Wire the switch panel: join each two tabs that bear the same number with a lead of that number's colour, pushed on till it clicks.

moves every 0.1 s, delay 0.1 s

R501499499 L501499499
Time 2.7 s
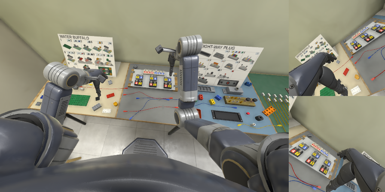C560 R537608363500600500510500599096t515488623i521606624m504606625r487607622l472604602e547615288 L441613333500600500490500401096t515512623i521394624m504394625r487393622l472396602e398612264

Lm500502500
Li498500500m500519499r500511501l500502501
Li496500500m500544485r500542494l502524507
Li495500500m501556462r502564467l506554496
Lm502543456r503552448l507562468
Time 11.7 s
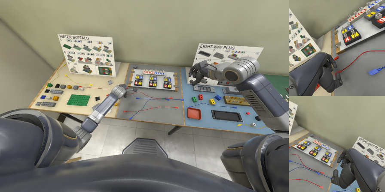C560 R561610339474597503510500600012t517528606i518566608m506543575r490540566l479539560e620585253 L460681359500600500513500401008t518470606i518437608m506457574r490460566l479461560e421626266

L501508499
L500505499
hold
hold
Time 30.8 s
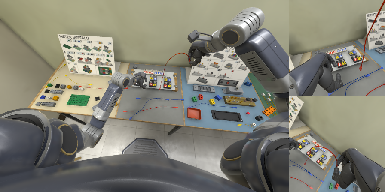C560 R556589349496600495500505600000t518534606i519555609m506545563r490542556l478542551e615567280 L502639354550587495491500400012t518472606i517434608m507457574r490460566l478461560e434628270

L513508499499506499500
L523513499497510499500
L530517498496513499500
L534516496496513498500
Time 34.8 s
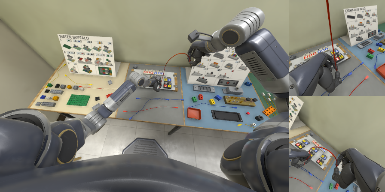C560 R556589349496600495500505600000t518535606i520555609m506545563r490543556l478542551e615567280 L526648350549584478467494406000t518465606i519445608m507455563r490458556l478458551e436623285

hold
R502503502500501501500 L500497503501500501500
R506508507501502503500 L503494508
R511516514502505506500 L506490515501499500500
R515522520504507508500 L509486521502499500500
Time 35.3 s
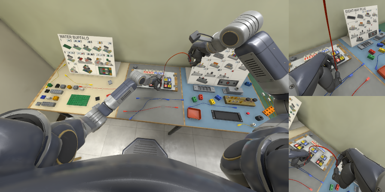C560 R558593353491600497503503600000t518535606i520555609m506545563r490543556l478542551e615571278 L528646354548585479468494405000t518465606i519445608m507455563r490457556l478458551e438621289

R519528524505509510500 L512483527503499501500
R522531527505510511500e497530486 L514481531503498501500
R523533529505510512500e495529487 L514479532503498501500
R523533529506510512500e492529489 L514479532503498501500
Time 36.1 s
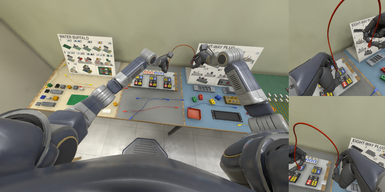C560 R575619376462591517531495595000t518535606i520555609m506545563r490543556l478542551e610593269 L540630380547587487472501404000t518465606i519445608m507455563r490457556l478458551e448605309

R511517516504506506500 L507489516502499500500
R506510509503504504500 L503492510
R502503503 L500496504501499500500
R500500500t502507498 L499498500
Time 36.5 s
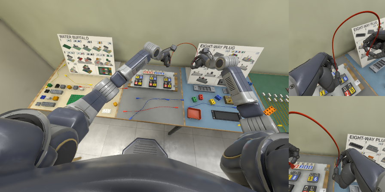C560 R580626383455586524539495592000t518535606i520555609m506545563r490543556l478542551e606598269 L542626387546588489473502404000t518465606i519445608m507455563r490457556l478458551e454598314

hold
hold
hold
hold
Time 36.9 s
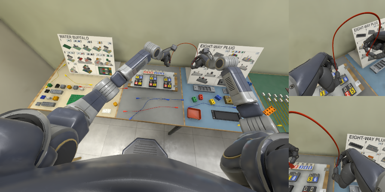C560 R580626383455586524539494592000t519535607i520555609m506545563r490543556l478542551e606599270 L543626387546588490473503404000t518465606i519445608m507455563r490457556l478458551e454597314

R498498499
hold
hold
R498499499
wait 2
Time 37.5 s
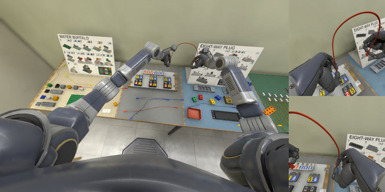C560 R580626383455586524539494592000t519535607i520555609m506545563r490543556l478542550e606599270 L543626387546588490473503404000t518465606i519445608m507455563r490457556l478458551e454597314

hold
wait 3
B501501501
B504508505
B510520512
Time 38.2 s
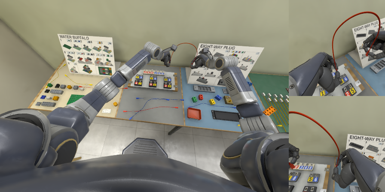C560 R579626383455586524539494592000t519535607i520555609m506545563r490543556l478542550e605599270 L542626387546588490473503404000t518465606i519445608m507455563r490457556l478458551e453598315

B517533521
B522543527
B525550531
B526552533
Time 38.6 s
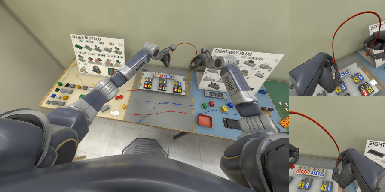C560 R578626384455586524539494592000t519535607i520555609m506545563r490543556l478542551e608598268 L541626388546588490473503404000t518465606i519445608m507455563r490457556l478458551e456598313

B525550532
B522544528
B518535522
B512524516
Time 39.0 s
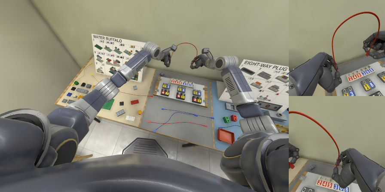C560 R580626383456586524539494592000t519535607i520555609m506545563r490543556l478542551e608599269 L543626386546588490473503404000t518465606i519445608m507455563r490457556l478458551e456598313

B505511508
hold
hold
hold
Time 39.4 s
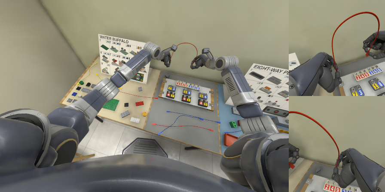C560 R580625383456586524539494592000t519535607i520555609m506545563r490543556l478542550e607599269 L543626386546588490473503404000t518465606i519445608m507455563r490457556l478458551e455598314

hold
hold
hold
hold
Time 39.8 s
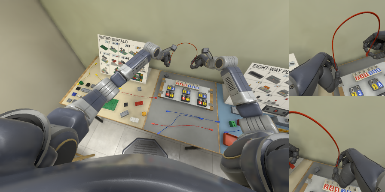C560 R580626383455586524539494592000t519535607i520555609m506545563r490543556l478542550e606599270 L543626387546588490473503404000t518465606i519445608m507455563r490457556l478458551e455597314

hold
hold
hold
hold
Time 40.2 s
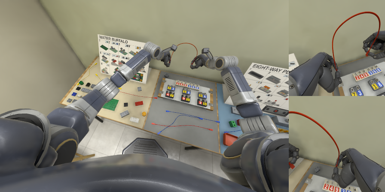C560 R580626383455586524539494592000t519535607i520555609m506545563r490543556l478542551e606599270 L543626387546588490473503404000t518465606i519445608m507455563r490457556l478458551e454597314

hold
hold
R499504499t501508496 L498499499t501495499i501507496
R498511499i501491494 Lt501493498i501508495
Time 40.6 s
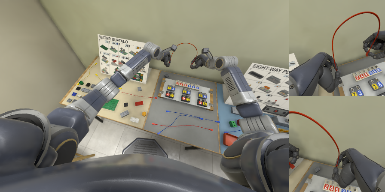C560 R580626383455586524539494592000t519535607i520555609m506545563r490543556l478542550e606599270 L543626387546588490473503404000t518465606i519445608m507455563r490457556l478458551e454597314

R497520499 L497503499t501493497
R497528499 L497507498t501491496i502509495
R498533498 L497513499
R498535498e492510498 L498518499
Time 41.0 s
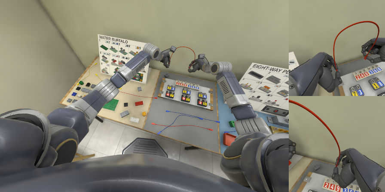C560 R579638383455586524539494592000t519535607i521555608m506545563r490543556l478542550e602604268 L542629387546588490473503404000t518465607i522446608m507455563r490457556l478458551e454599313

R498535499e492508499 L499524498
R499534499e491508501 L499527498
R499534499e491508501 L499527499
R499533499e491507503 L499526499
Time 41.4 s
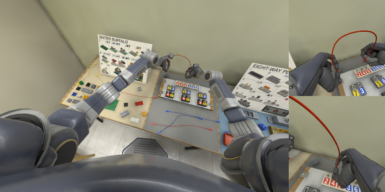C560 R579652383455586524539494592000t519535607i521555608m506545563r490543556l478542551e600607268 L542639387546588490473503404000t518465607i523447608m507455563r490457556l478458551e454601312

R499529499 L498523499
R500524499 L498519499
R499517498 L499514498
R499510498 L499509498
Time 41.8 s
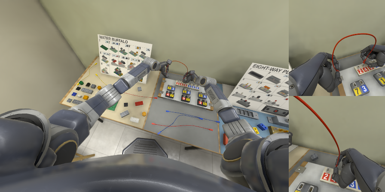C560 R579665383455586524539495592000t519535607i521555608m506545563r490543556l478542551e596610269 L542649387546588490473503404000t518465607i523447608m507455563r490457556l478458551e456603310

R499504499 Lt503491495i498508494
L499500499
hold
hold
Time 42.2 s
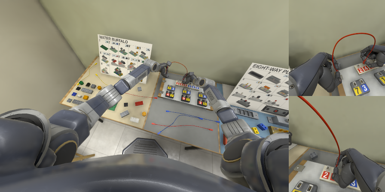C560 R579667383455586524539494592000t519535607i521555608m506545563r490543556l478542550e595610269 L542651387546588490473503404000t518466607i522446608m507455563r490457556l478458551e457604309

hold
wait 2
L498498499
hold
hold
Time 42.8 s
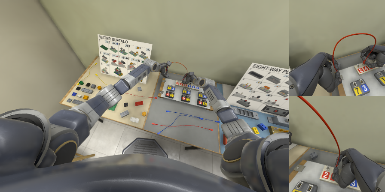C560 R579667383455586524539494592000t519535607i521555608m506545563r490543556l478542551e595610269 L542651387546588490473503404000t518466607i521446608m507455563r490457556l478458551e457604309

hold
R499494499 L499495498
R499489499 L499489498
R499481499 L498481499
R499473499 L499473499
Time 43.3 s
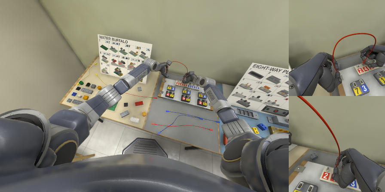C560 R579665383455586524539494592000t519535607i521555608m506545563r490543556l478542551e596610269 L542649387546588490473503404000t518466607i521446608m507455563r490457556l478458551e456604309

R499467499e510491500 L499467498
R499463499e512489501 L499463498
R499461499e511489502 L499461499
R499461499e509489504 L499462499t503491495i499508495
